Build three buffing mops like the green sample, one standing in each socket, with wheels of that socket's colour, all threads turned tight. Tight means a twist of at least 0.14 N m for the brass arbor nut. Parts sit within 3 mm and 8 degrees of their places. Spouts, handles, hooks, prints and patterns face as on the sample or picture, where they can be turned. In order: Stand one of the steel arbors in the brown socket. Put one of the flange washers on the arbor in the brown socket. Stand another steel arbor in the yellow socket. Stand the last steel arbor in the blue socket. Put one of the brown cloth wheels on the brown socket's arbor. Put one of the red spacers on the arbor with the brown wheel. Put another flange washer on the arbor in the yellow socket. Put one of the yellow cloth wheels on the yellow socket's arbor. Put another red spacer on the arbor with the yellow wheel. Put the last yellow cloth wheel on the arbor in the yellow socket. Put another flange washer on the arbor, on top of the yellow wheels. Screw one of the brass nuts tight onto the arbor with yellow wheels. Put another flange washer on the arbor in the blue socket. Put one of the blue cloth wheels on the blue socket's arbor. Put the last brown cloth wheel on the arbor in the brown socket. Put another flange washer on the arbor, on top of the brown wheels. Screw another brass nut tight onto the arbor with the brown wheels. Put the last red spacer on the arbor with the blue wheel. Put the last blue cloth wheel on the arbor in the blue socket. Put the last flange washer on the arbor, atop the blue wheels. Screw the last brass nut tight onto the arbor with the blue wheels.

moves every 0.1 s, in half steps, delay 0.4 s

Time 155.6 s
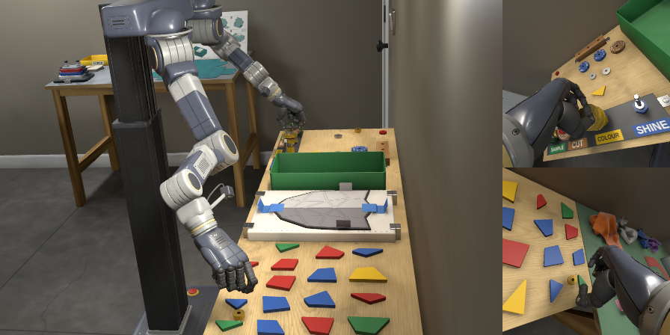C523 R477680516500600500573500432024t516520606i517574608m506544574r490540566l478539560e466637606 L522675749500600499400500498000t522463603i519442605m507456567r490458558l478459553e465610822

L479498496500466500500t499496500i500502500r500500502
L487498496500480500500t501495500r500500502l501500502
L496498499500492500500i500502500r500500502
Lt501497500l500500502
Lr500501501l500500501
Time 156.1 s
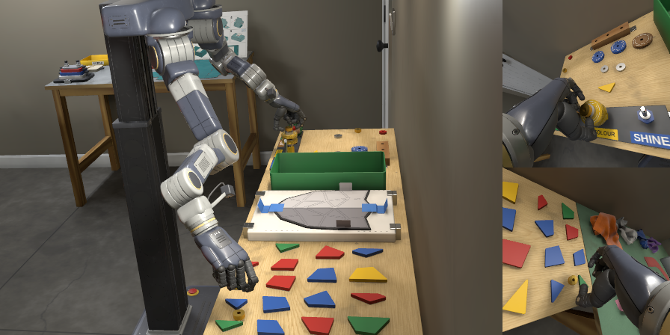C523 R478680516500600500573500432024t516520606i517574608m506544574r490540566l478539560e466637607 L519675750500600500406500467026t515483607i517427608m507456574r490459563l478461557e463623815

hold
L498500500
Lt501497500i501506500
L498500502t501496500
L499500504i501506500
